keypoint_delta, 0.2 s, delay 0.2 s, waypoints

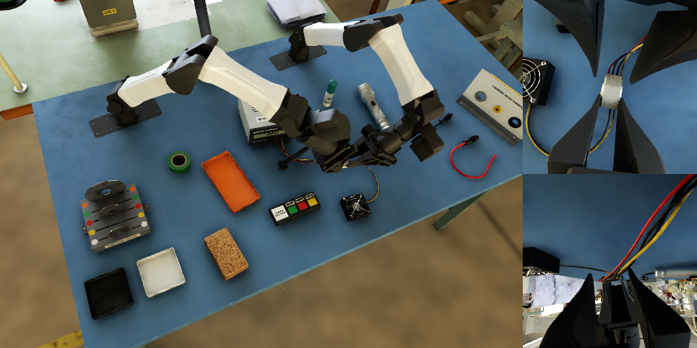R 259 867 543, 72 68 13, -26 9 96, 42. L 300 864 554, -59 77 -22, -26 8 96, 23. Camera 914, 6 86 50, 100 -7 0

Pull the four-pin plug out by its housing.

R503496500490505531506499470 L500501500502498491497500510
